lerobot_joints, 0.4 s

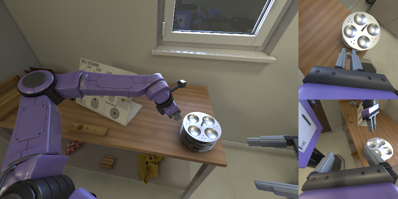R joints 139 82 59 128 129 74 -84, 364 -140 1091, -5 83 -56, 98 14 12, 94. L joints 116 52 72 117 77 65 3, 515 97 990, 37 -37 -85, -71 -70 0, 18. Torso joints 689. Base. Head 27 41. Camera 125 38 1413, 67 34 -66, 45 -89 0
{"right_j1.pos": 139.1, "right_j2.pos": 81.5, "right_j3.pos": 58.6, "right_j4.pos": 128.2, "right_j5.pos": 128.7, "right_j6.pos": 73.8, "right_j7.pos": -83.8, "right_grip.pos": 100, "left_j1.pos": 116.1, "left_j2.pos": 51.8, "left_j3.pos": 72.0, "left_j4.pos": 116.8, "left_j5.pos": 77.2, "left_j6.pos": 64.9, "left_j7.pos": 2.8, "left_grip.pos": 19, "t1.pos": 688.9, "forward.pos": 0.0, "left.pos": 0.0, "turn_left.pos": 0.0, "pan.pos": 26.9, "tilt.pos": 41.4}

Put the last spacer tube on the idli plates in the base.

{"right_j1.pos": 139.1, "right_j2.pos": 81.5, "right_j3.pos": 58.6, "right_j4.pos": 128.2, "right_j5.pos": 128.8, "right_j6.pos": 73.7, "right_j7.pos": -83.8, "right_grip.pos": 100, "left_j1.pos": 115.0, "left_j2.pos": 34.2, "left_j3.pos": 75.8, "left_j4.pos": 103.8, "left_j5.pos": 79.6, "left_j6.pos": 65.3, "left_j7.pos": 6.8, "left_grip.pos": 0, "t1.pos": 688.9, "forward.pos": 0.0, "left.pos": 0.0, "turn_left.pos": 0.0, "pan.pos": 26.9, "tilt.pos": 41.4}
